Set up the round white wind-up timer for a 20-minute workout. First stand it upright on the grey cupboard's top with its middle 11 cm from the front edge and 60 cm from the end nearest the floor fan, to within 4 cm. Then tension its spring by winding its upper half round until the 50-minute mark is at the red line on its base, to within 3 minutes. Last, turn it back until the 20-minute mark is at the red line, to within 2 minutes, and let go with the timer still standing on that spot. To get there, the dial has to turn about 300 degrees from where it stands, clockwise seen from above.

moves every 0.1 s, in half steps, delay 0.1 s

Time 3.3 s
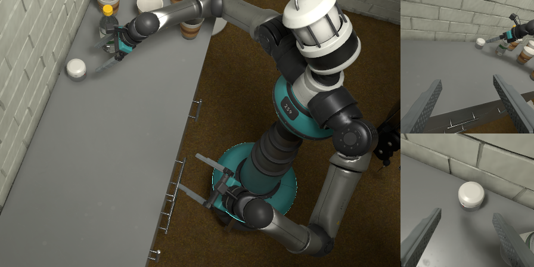C565 R459868468435576493490501599080e556834509 L531819359434547558547465581080e621837320

R472518503502512499500
hold
R498500501500502500500
hold
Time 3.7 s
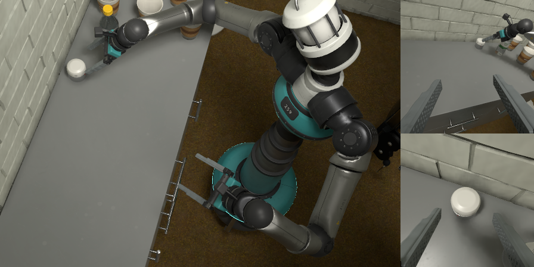C565 R453871469436577498497500600080e550836503 L531819359434547558547465581080e621837320

hold
R495510499
R487522498
R475538497
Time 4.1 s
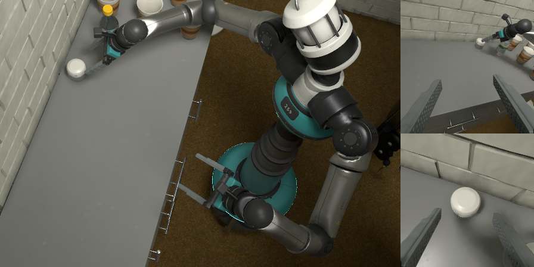C565 R453872468436577499498500600080e550836502 L532819360434547559547465581080e621837320

R463552497
R460556496
R463548497
R474534499
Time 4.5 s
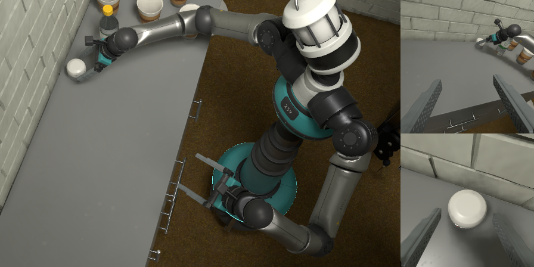C565 R445883467436577499498500600080e546840495 L531819360434547559547465581080e621837320

R484522500498500501460
R491512501500500500460
R493506500500500500460
R497502499500500500460
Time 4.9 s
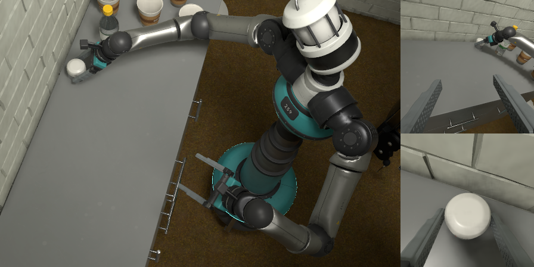C565 R441887467436577498498500600064e544841491 L531819360434547559547465581080e621837320

R500500500500500500460
R500500500500500500490
R500500500500500500490
R501500502500500500490
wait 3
R504492500
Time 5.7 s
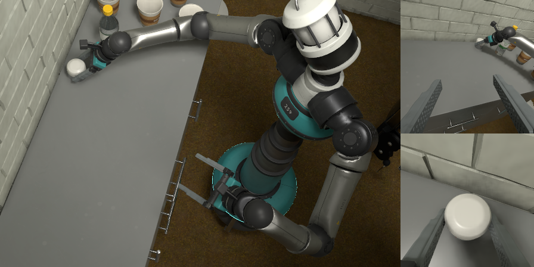C565 R441887467436577498498500600061e544841490 L531819359434547559547465581080e621837320

R509482499
R516464500
R521456499
R519460500
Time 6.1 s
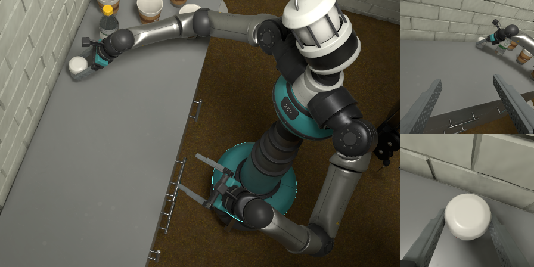C565 R444882467436577499498500600061e545840493 L531819359434547559547465581080e621837320

R512472500
R505486501
hold
hold
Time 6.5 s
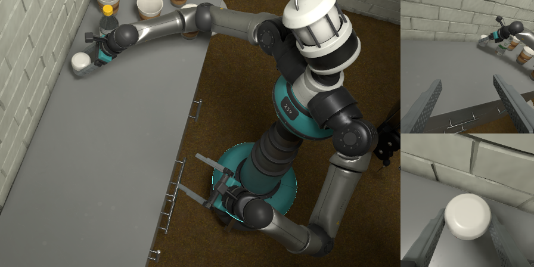C565 R446877468436577498498500600061e546838496 L531819360434547559547465581080e621837320

hold
R512500488501496502500
R527500475501492502500 L501502502
R550500459500484500500 L499512510499500503500
R568498446500478500500 L496526524498500504500
